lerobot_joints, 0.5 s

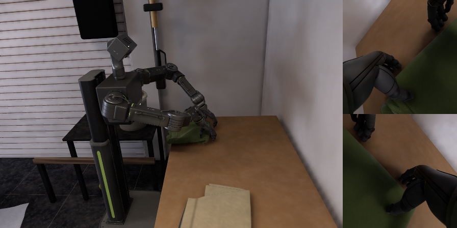R joints 72 -3 -101 72 45 -70 84, 512 126 18, -13 -1 -99, 99 7 -13, 62, tips 13 2 105, 18 76 106, 3 77 105, -10 77 102, -23 78 91. L joints 84 59 -115 102 51 -41 57, 518 274 24, -13 2 -99, -98 13 13, 62, tips 13 -2 104, 17 -77 106, 4 -77 105, -11 -77 102, -23 -79 90. Torso joints 697. Base. Camera 565 -1321 888, -16 89 -43, 99 14 -8
{"right_j1.pos": 72.0, "right_j2.pos": -3.5, "right_j3.pos": -101.1, "right_j4.pos": 72.3, "right_j5.pos": 44.9, "right_j6.pos": -70.1, "right_j7.pos": 84.4, "right_grip.pos": 77, "right_thumb_x.pos": 12.5, "right_thumb_y.pos": 2.1, "right_thumb_z.pos": 104.6, "right_index_x.pos": 17.6, "right_index_y.pos": 76.4, "right_index_z.pos": 105.5, "right_middle_x.pos": 3.3, "right_middle_y.pos": 76.7, "right_middle_z.pos": 105.1, "right_ring_x.pos": -10.3, "right_ring_y.pos": 77.0, "right_ring_z.pos": 102.3, "right_little_x.pos": -22.8, "right_little_y.pos": 78.2, "right_little_z.pos": 90.5, "left_j1.pos": 84.5, "left_j2.pos": 58.8, "left_j3.pos": -115.4, "left_j4.pos": 102.1, "left_j5.pos": 51.3, "left_j6.pos": -40.9, "left_j7.pos": 57.2, "left_grip.pos": 76, "left_thumb_x.pos": 12.9, "left_thumb_y.pos": -2.4, "left_thumb_z.pos": 104.2, "left_index_x.pos": 17.3, "left_index_y.pos": -76.7, "left_index_z.pos": 105.6, "left_middle_x.pos": 3.6, "left_middle_y.pos": -76.6, "left_middle_z.pos": 105.0, "left_ring_x.pos": -10.5, "left_ring_y.pos": -77.0, "left_ring_z.pos": 102.1, "left_little_x.pos": -23.3, "left_little_y.pos": -78.6, "left_little_z.pos": 90.4, "t1.pos": 696.9, "forward.pos": 0.0, "left.pos": 0.0, "turn_left.pos": 0.0}

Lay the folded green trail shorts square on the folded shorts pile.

{"right_j1.pos": 71.7, "right_j2.pos": -3.4, "right_j3.pos": -101.3, "right_j4.pos": 72.3, "right_j5.pos": 44.5, "right_j6.pos": -70.0, "right_j7.pos": 84.6, "right_grip.pos": 76, "right_thumb_x.pos": 12.5, "right_thumb_y.pos": 2.5, "right_thumb_z.pos": 103.6, "right_index_x.pos": 17.5, "right_index_y.pos": 76.6, "right_index_z.pos": 105.5, "right_middle_x.pos": 3.3, "right_middle_y.pos": 76.9, "right_middle_z.pos": 105.2, "right_ring_x.pos": -10.3, "right_ring_y.pos": 77.6, "right_ring_z.pos": 102.3, "right_little_x.pos": -22.8, "right_little_y.pos": 78.1, "right_little_z.pos": 90.7, "left_j1.pos": 84.1, "left_j2.pos": 58.6, "left_j3.pos": -115.4, "left_j4.pos": 101.7, "left_j5.pos": 51.0, "left_j6.pos": -40.6, "left_j7.pos": 57.4, "left_grip.pos": 78, "left_thumb_x.pos": 11.9, "left_thumb_y.pos": -1.4, "left_thumb_z.pos": 104.2, "left_index_x.pos": 17.3, "left_index_y.pos": -76.8, "left_index_z.pos": 105.6, "left_middle_x.pos": 3.6, "left_middle_y.pos": -76.2, "left_middle_z.pos": 105.2, "left_ring_x.pos": -10.6, "left_ring_y.pos": -76.6, "left_ring_z.pos": 102.1, "left_little_x.pos": -23.3, "left_little_y.pos": -78.7, "left_little_z.pos": 90.7, "t1.pos": 696.8, "forward.pos": 0.0, "left.pos": 0.0, "turn_left.pos": 0.0}
